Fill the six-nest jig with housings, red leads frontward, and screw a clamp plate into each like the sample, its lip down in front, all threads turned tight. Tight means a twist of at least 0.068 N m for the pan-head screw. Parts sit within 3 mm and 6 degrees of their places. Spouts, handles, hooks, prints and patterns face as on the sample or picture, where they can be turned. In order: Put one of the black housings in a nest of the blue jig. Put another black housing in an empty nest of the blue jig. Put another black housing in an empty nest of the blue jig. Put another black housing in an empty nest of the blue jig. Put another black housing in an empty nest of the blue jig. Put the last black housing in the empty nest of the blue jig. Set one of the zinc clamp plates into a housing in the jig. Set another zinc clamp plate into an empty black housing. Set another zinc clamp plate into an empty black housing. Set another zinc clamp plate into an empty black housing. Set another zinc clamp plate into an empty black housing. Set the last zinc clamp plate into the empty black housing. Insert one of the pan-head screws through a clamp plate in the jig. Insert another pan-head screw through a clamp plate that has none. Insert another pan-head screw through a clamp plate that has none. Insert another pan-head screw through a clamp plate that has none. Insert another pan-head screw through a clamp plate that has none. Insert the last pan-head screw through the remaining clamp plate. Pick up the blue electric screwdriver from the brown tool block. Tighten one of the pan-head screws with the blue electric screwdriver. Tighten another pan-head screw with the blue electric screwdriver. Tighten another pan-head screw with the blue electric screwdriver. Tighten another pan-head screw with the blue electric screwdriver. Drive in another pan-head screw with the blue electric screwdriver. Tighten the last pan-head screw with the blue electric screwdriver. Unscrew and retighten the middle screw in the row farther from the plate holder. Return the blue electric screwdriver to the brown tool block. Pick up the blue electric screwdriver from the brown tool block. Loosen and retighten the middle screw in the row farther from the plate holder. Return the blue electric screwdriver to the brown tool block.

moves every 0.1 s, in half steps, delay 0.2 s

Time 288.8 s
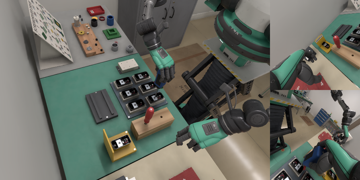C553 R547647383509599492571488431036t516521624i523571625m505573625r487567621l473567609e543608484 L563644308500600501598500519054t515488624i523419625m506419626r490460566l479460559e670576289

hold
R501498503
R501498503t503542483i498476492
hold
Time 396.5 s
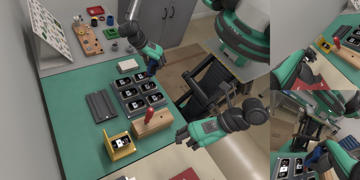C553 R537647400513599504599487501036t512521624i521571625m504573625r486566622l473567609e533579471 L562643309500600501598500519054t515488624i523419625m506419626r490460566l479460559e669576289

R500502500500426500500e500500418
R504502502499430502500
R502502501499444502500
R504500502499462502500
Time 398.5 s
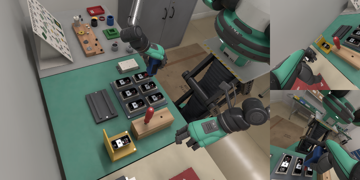C553 R537646399511599506598488513036t512521624i521571625m504573625r486566622l473567609e532575466 L562643309500600501598500519054t515488624i523419625m506419626r490460566l479460559e669575289

R506500505500572500500e515502556
R507498504500570500500e518498553
R505498503500562500500e517500544
R507498504499552502500
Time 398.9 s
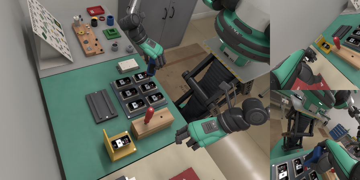C553 R538646400513599500591488460036t512521624i521571625m504573625r486566622l473567609e536576483 L562643309500600501598500519054t515488624i523419625m506419626r490460566l479460559e669575289

R505502503500536500500
R503496504498520499500
R504498502500508500500
hold
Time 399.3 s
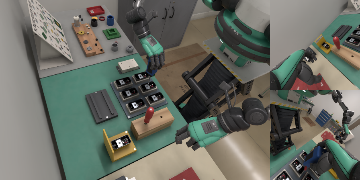C553 R538646400512599495569488429036t512521624i521571625m504573625r486566622l473567609e541576494 L562643309500600501598500519054t515488624i523419625m506419626r490460566l479460559e669576289

R506500501499500502500
R505500503
R503500504500500500500
hold
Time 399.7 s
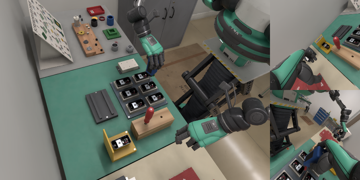C553 R539646400511599494566488426036t512521624i521571625m504573625r486566622l473567609e541576496 L562643309500600501598500519054t515488624i523419625m506419626r490460566l479460559e669576289

hold
hold
R503500504
R502500505
R502502505
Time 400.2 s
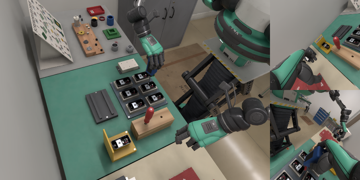C553 R538646400512599494566488426036t512521624i521571625m504573625r486566622l473567609e541576496 L562643309500600501598500519054t515488624i523419625m506419626r490460566l479460559e669576289

R502504505
R503504504500498500500
R504504502500496500500
R502502501500494500500
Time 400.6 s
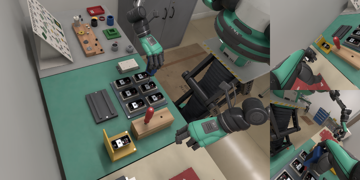C553 R538646400512599494566488426036t512521624i521571625m504573625r486566622l473567609e542576496 L562643309500600501598500519054t515488624i523419625m506419626r490460566l479460559e669576289

R501500503500492500500
R503500504500490500500t506541484i500476492m500485495
R505502504499492502500
hold
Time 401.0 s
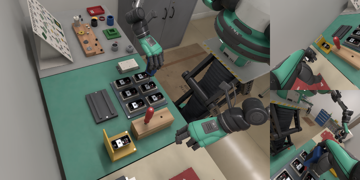C553 R538647400512599495570488430036t512521624i521571625m504573625r486566622l473567609e541577495 L562643309500600501598500519054t515488624i523419625m506419626r490460566l479460559e669576289

R504500500502498501500i497478493
hold
hold
R501500503500486500500
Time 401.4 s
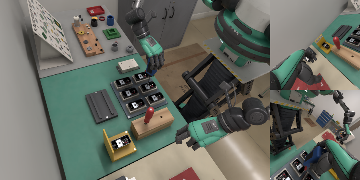C553 R538647400512599495572488432036t512521624i523571625m504573625r487566622l473567609e540577494 L562643309500600501598500519054t515488624i523419625m506419626r490460566l479460559e669576289

R501500503500468500500e477502451
R501502503500448500500
R500502500500434500500e466506410
R500500500500428500500
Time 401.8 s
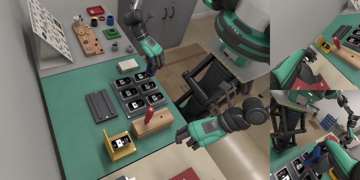C553 R538647401513599497582488444036t512521624i522571625m504573625r487566622l473567609e539577490 L562643309500600501598500519054t515488624i523419625m506419626r490460566l479460559e669576289

R500500500500426500500e475504401
R500502500500426500500i499477492
R503502499501426503500
R504500500501426503500e492504407
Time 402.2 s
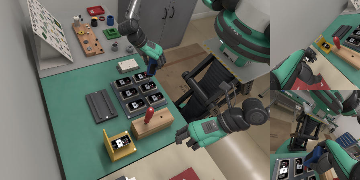C553 R537647400513599503599487494036t512521624i522571625m504573625r487566622l473567609e534577475 L562643309500600501598500519054t515488624i523419625m506419626r490460566l479460559e669576289

R501500498502426501500
R500502500500426500500e500502418
R501502498500428500500
R505500498501444503500
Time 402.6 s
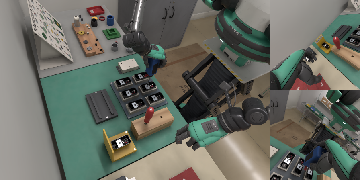C553 R537647400509599509587487547036t512521624i524570625m504573625r487566622l473567609e532576460 L562643309500600501598500519054t515488624i523419625m506419626r490460566l479460559e669575289

R507500499501464503500e504500455
R501502503500482500500
R501502503500494500500
hold
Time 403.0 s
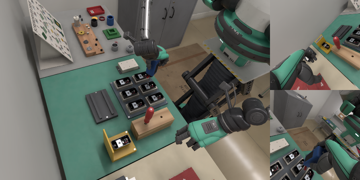C553 R537647399505599512565488575036t512521624i524570625m504573625r487566622l473567609e533575451 L562643309500600501598500519054t515488624i523419625m506419626r490460566l479460559e669576289

hold
R501496503500506500500
R503492504500514500500
R503494504500524500500t507542484
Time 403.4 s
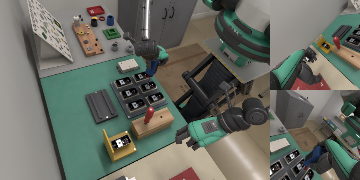C553 R536647399505599512564488576036t512521624i524570625m504573625r487566622l473567609e533575451 L562643309500600501598500519054t515488624i523419625m506419626r490460566l479460559e669576289

R503498504500538500500
R505500507499570502500e498514532
R506498510499600502500e498510559
R505498509500614500500e503506580
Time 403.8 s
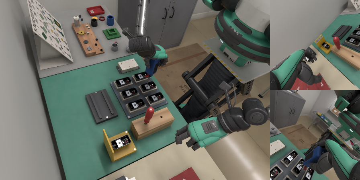C553 R536646400508599510580488558036t513521624i524570625m504573625r487565621l473567609e532576454 L562643309500600501598500519054t515488624i523419625m506419626r490460566l479460559e669576289

R505500507500618500500e512510595
R506498505500618500500e523506604
R508498506498614499500e531504602
R506498505498592499500e530502579
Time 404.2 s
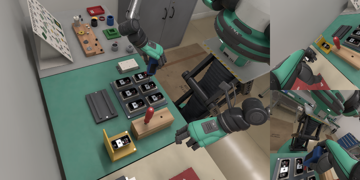C553 R537646400512599503597489479036t513521624i524570625m504573625r487565621l473567609e533576474 L562643309500600501598500519054t515488624i523419625m506419626r490460566l479460559e669576289

R507500504498564499500e520504545
R504500500500534500500
R503504499
R504504502499500502500
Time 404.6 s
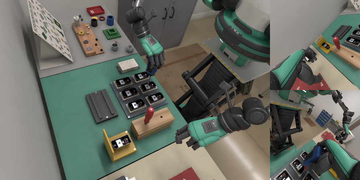C553 R538646400512599495569488428036t513521624i524570625m504573625r487565621l473567609e541576494 L562643309500600501598500519054t515488624i523419625m506419626r490460566l479460559e669576289

R505506503499494502500
R503506504500490500500
R503506504500486500500
R502506501500476500500
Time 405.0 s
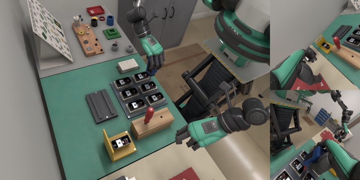C553 R538646400511599495569488429036t513521624i524571625m504573625r487565621l473567609e541576495 L562643309500600501598500519054t515488624i523419625m506419626r490460566l479460559e669576289

R501506503500462500500
R498506504500430500500e461510406
R498506499502398501500
R497506496502384501500e463508353
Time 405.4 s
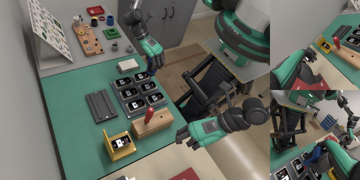C553 R538646401513599497583488446036t513521624i524570625m504573625r487565621l473567609e539577490 L562643309500600501598500519054t515488624i523419625m506419626r490460566l479460559e669576289

R500506496502380501500e478502358
R503506499501380503500
R504506497501384503500e500498382
R503506499502410501500
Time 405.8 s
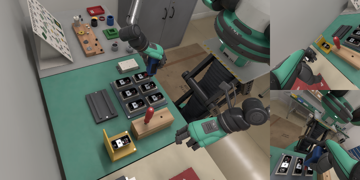C553 R537646400511599506596488527036t513521624i524570625m504572625r487565621l473567609e532577467 L562643309500600501598500519054t515488624i523419625m506419626r490460566l479460559e669576289

R504504502502440501500
R502502501503474499500
R501498503503500499500
R503496504502520501500
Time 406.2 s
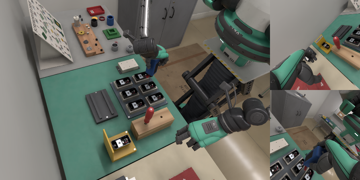C553 R537646399505599510566489574036t513521624i524570625m504572625r487565621l473567609e532575453 L562643309500600501598500519054t515488624i523419625m506419626r490460566l479460559e669575289

R504496506500538500500e499506506
R505498507500570500500
R505498507500600500500e499512557
R507500508500614500500e503510580
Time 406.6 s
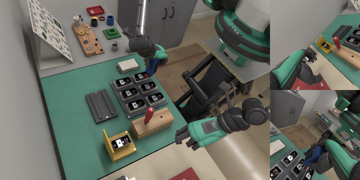C553 R536646400508599510580488558036t513521624i524570625m504573625r487565621l473567609e532575454 L562643309500600501598500519054t515488624i523419625m506419626r490460566l479460559e669575289

R505498509500618500500e512506595
R507498508500620500500e522510606
R507498504500614500500e531506604
R507498504498590499500e529502577
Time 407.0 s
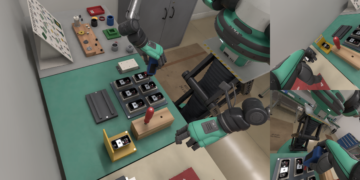C553 R537646400512599502597488479036t513521624i524570625m504572625r487565621l473567609e533576474 L562643309500600501598500519054t515488624i523419625m506419626r490460566l479460559e669575289

R507496504497564501500t505542483i496477492e522498546
R506502501500534500500
R503504499
R502504501500498500500i499476492r501499500
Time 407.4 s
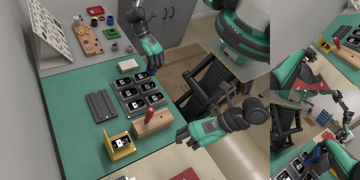C553 R538646401512599495569488428036t513521624i522571625m504572625r487565621l473567609e541576494 L562643309500600501598500519054t515488624i523419625m506419626r490460566l479460559e669575289

R505504503499494502500
R504506502500492500500
R503506504500486500500
R503506504500476500500
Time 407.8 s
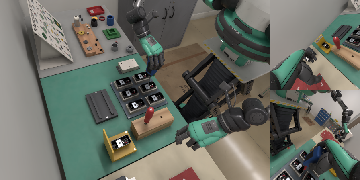C553 R538646400511599495569488429036t513521624i522571625m504573625r487565622l473567609e541576495 L562643309500600501598500519054t515488624i523419625m506419626r490460566l479460559e669575289

R501506503500462500500
R499506502500430500500e461508406
R497506501500398500500
R497506496502384501500e464508355
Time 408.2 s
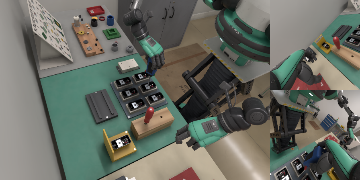C553 R538646401513599497583488446036t513521624i522571625m504573625r487565622l473567609e539577490 L562643309500600501598500519054t515488624i523419625m506419626r490460566l479460559e669575289

R500506496502380501500e477504355
R504506497501380503500
R504506497502386501500e500500382
R503506499502410501500
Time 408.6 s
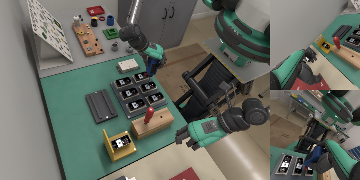C553 R537646400511599506596488527036t513521624i522571625m504573625r487565622l473567609e532577467 L562643309500600501598500519054t515488624i523419625m506419626r490460566l479460559e669576289

R504504502502438501500
R502506501503468499500t504542483r501499500
R502504501503488499500
hold
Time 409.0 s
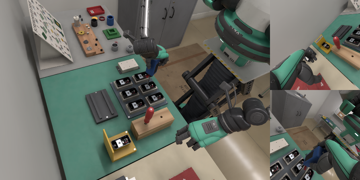C553 R537647400505599511565488575036t513521624i522571625m504573625r487565622l473567609e533575452 L562643309500600501598500519054t515488624i523419625m506419626r490460566l479460559e669575289

hold
hold
hold
hold
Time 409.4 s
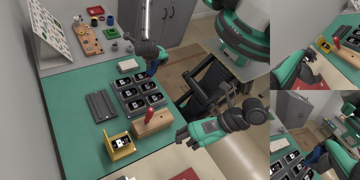C553 R536647399505599512564488576036t511521624i522571625m504573625r487566622l473567609e533575451 L562643309500600501598500519054t515488624i523419625m506419626r490460566l479460559e669575289

hold
hold
R503494504500506500500
R501490503500512500500t507542484
R502490501499520502500
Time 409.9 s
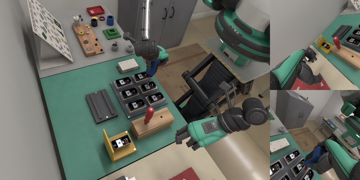C553 R536647399505599512564488576036t511521624i522571625m504573625r487566622l473567609e533575451 L562643309500600501598500519054t515488624i523419625m506419626r490460566l479460559e669575289

R500496496499526502500e501504489
R495500491500536500500
R493500488500542500500
R495500491500536500500
